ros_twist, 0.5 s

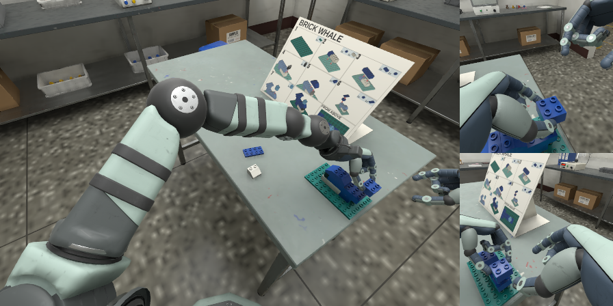R 470 -277 951, 14 70 -70, 98 -20 0, 28, tips 12 11 104, 13 67 105, 5 37 62, -8 34 55. L 498 -206 893, -44 -55 -71, -79 61 1, 17, tips 13 -18 104, 13 -59 105, 5 -37 56, -8 -35 50. Base. Camera 127 21 1332, 62 21 -76, 32 -95 0

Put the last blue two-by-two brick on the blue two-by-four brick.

right_twist: {linear: {x: 0.000, y: 0.000, z: 0.000}, angular: {x: 0.00, y: 0.00, z: 0.00}}
right_gripper: {position: 0.028}
right_thumb: {thumb_x: 0.000, thumb_y: 0.000, thumb_z: 0.000}
right_index: {index_x: 0.000, index_y: 0.000, index_z: 0.000}
right_middle: {middle_x: 0.000, middle_y: 0.000, middle_z: 0.000}
right_ring: {ring_x: 0.000, ring_y: 0.000, ring_z: 0.000}
left_twist: {linear: {x: 0.001, y: 0.001, z: -0.021}, angular: {x: 0.01, y: 0.00, z: 0.02}}
left_gripper: {position: 0.002}
left_thumb: {thumb_x: 0.000, thumb_y: 0.000, thumb_z: 0.000}
left_index: {index_x: 0.000, index_y: 0.000, index_z: 0.000}
left_middle: {middle_x: 0.000, middle_y: 0.000, middle_z: 0.000}
left_ring: {ring_x: 0.000, ring_y: 0.000, ring_z: 0.000}
cmd_vel: {linear: {x: 0.000, y: 0.000}, angular: {z: 0.000}}
